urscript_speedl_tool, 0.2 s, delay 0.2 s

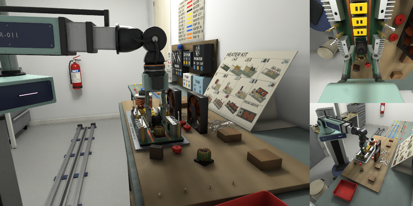R -2 195 626, 0 100 0, 98 0 20, 32. Base. Camera 276, -1 24 97, 100 3 0

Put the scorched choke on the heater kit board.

speedl(in_tool([0.000, 0.000, 0.000, 0.00, 0.00, 0.00]), a=5)
rq_move(203)
set_base([0.000, 0.000, 0.00])
